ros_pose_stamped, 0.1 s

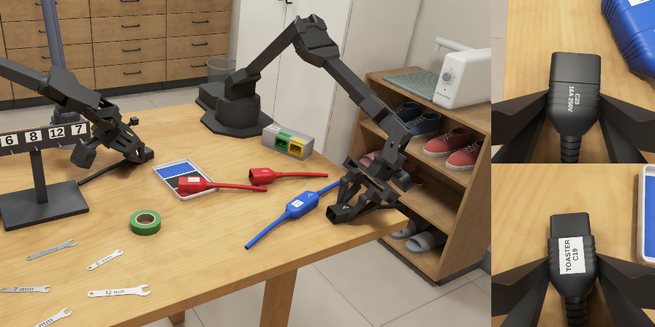R 172 117 15, -15 52 -84, 96 28 0, 35. L 571 448 16, -6 -49 -87, -99 11 0, 37. Camera 1174 -227 619, -72 48 -50, 51 86 8
right_pose: {position: {x: 0.1717, y: 0.1170, z: 0.0149}, orientation: {x: -0.576, y: -0.767, z: -0.168, w: 0.227}}
right_gripper: {position: 0.0350}
left_pose: {position: {x: 0.5710, y: 0.4476, z: 0.0158}, orientation: {x: 0.644, y: -0.721, z: 0.170, w: 0.190}}
left_gripper: {position: 0.0369}

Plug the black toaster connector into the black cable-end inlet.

right_gripper: {position: 0.0300}
left_pose: {position: {x: 0.5704, y: 0.4481, z: 0.0256}, orientation: {x: 0.644, y: -0.722, z: 0.165, w: 0.194}}
left_gripper: {position: 0.0269}
